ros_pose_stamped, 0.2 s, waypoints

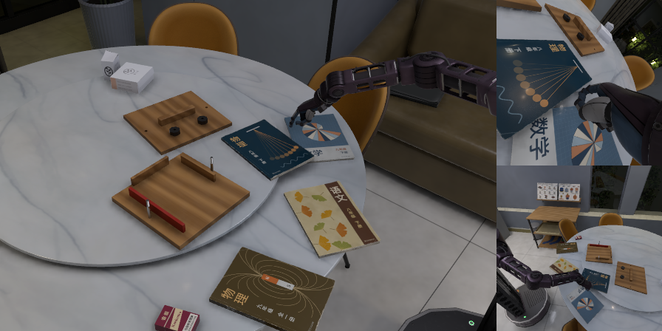R 503 -554 55, -8 6 -100, 77 -63 -10, 0, tips 28 65 80, 24 93 102, 4 34 54, -8 31 49, -19 31 46. Base. Camera 798 809 1020, -6 -77 -63, -100 6 2
pose: {position: {x: 0.5029, y: -0.5536, z: 0.0555}, orientation: {x: -0.901, y: -0.431, z: 0.023, w: 0.044}}
gripper: {position: 0.0000}
thumb: {thumb_x: 0.0277, thumb_y: 0.0655, thumb_z: 0.0797}
index: {index_x: 0.0238, index_y: 0.0926, index_z: 0.1022}
middle: {middle_x: 0.0045, middle_y: 0.0336, middle_z: 0.0540}
ring: {ring_x: -0.0083, ring_y: 0.0314, ring_z: 0.0493}
little: {little_x: -0.0185, little_y: 0.0314, little_z: 0.0460}
base: {forward: 0.0000, left: 0.0000, turn_left: 0.000}

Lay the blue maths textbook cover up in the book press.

pose: {position: {x: 0.5042, y: -0.5552, z: 0.0022}, orientation: {x: -0.898, y: -0.437, z: 0.023, w: 0.045}}
thumb: {thumb_x: 0.0277, thumb_y: 0.0661, thumb_z: 0.0798}
index: {index_x: 0.0237, index_y: 0.0925, index_z: 0.1022}
middle: {middle_x: 0.0045, middle_y: 0.0337, middle_z: 0.0540}
ring: {ring_x: -0.0085, ring_y: 0.0318, ring_z: 0.0497}
little: {little_x: -0.0184, little_y: 0.0314, little_z: 0.0459}
base: {forward: -0.0003, left: 0.0000, turn_left: -0.001}
